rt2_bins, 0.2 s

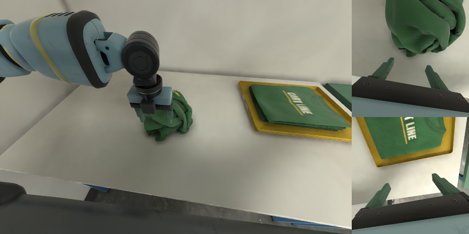R 502 -512 249, 0 0 -100, 0 -100 0, 110. L 456 99 124, 1 0 -100, -1 -100 0, 83. Base. Head 6 50. Camera 214 8 432, 64 6 -76, 10 -100 0

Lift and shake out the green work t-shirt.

0 128 128 128 128 128 128 0 128 128 127 128 128 128 63 128 128 128 128 128
